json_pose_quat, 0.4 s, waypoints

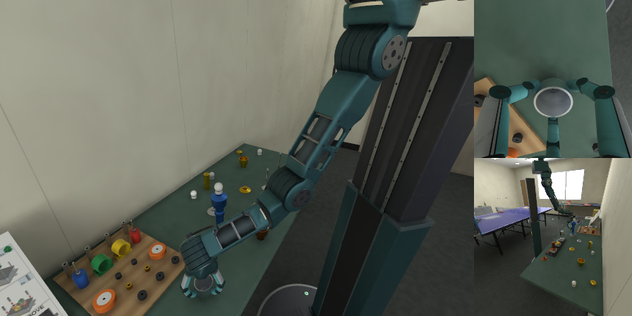R 467 27 40, -1 0 -100, 9 100 0, 50, tips 0 -33 152, 29 17 152, -30 17 152. Base. Camera 463 454 697, -19 -86 -47, -98 21 1
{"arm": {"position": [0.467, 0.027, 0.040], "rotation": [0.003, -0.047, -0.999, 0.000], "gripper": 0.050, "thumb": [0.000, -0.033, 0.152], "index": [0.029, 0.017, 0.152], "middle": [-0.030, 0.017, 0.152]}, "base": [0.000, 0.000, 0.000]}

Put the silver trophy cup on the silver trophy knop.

{"arm": {"position": [0.469, 0.008, 0.079], "rotation": [0.002, -0.049, -0.999, 0.002], "gripper": 0.035, "thumb": [0.000, -0.021, 0.148], "index": [0.013, 0.008, 0.146], "middle": [-0.013, 0.008, 0.146]}}
